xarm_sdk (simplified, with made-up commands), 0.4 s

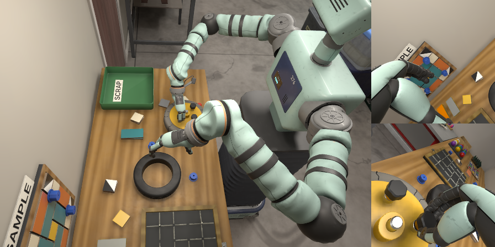R 424 -57 1009, 0 -1 -100, -7 100 -1, 21, tips 12 23 104, 21 57 106, 5 57 105. L 487 279 1310, 0 0 -100, -100 0 0, 81, tips 13 10 103, 20 -89 104, 5 -89 105. Base. Camera 523 581 1898, -11 -55 -83, -99 7 9
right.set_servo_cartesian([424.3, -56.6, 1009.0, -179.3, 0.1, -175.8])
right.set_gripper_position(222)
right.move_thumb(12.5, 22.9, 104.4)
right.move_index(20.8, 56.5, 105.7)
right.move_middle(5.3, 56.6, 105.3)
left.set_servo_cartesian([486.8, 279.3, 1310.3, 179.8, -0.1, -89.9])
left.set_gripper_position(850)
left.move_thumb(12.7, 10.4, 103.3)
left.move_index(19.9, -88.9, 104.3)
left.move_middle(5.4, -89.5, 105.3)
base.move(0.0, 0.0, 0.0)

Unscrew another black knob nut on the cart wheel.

right.set_servo_cartesian([424.0, -55.1, 1009.7, -179.9, -0.2, -124.2])
right.set_gripper_position(68)
right.move_thumb(14.0, 34.3, 101.0)
right.move_index(19.2, 46.7, 103.3)
right.move_middle(5.3, 50.5, 103.0)
left.set_servo_cartesian([487.6, 278.4, 1310.3, 179.8, -0.1, -90.0])
base.move(-0.1, -0.1, 0.0)
